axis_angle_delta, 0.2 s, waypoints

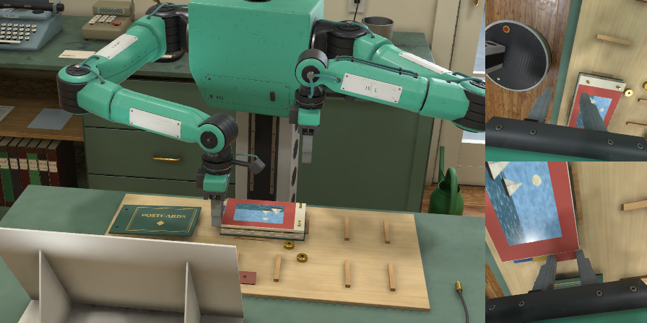R 547 54 43, 0 0 -100, 98 18 0, 31. L 381 218 151, 0 0 -100, 98 18 0, 44. Base. Camera 1910 500 915, -86 -24 -45, -28 96 2

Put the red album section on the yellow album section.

right position: -0.1 0.1 -0.2; rotation: 0.81 0.58 0.00 0.2; gripper: 0.0
left position: 0.0 0.0 0.0
base: 0.0 0.0 0.0
